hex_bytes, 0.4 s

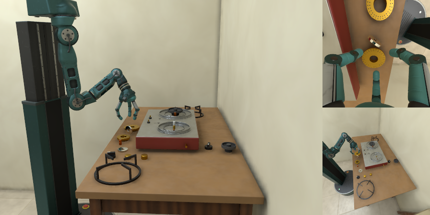R -192 432 1517, 0 100 0, -84 0 54, 70, tips 0 -43 152, 37 21 152, -37 22 152. Base. Camera 527, 0 24 97, 100 1 0

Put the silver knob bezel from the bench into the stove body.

92C7399287F980AB5A860800800800800800800800800800800800800
